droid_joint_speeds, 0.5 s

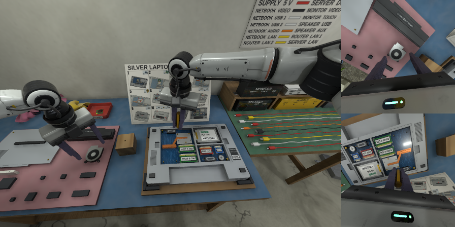R joints 100 13 -105 81 -78 80 85, 490 -32 926, 0 0 -100, 33 94 0, 17. L joints 95 68 -103 115 -92 81 -85, 403 318 890, 0 0 -100, 75 -67 0, 82. Torso joints 363. Base. Head 0 45. Camera 150 0 1335, 71 0 -71, 0 -100 0

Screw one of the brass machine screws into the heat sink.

[0.10, -0.04, -0.14, -0.02, 0.14, -0.10, 2.18, 1.00, 0.00, 0.00, 0.00, 0.00, 0.00, 0.00, 0.00, 0.36, -0.002, 0.000, 0.000, 0.000, 0.00, 0.00]
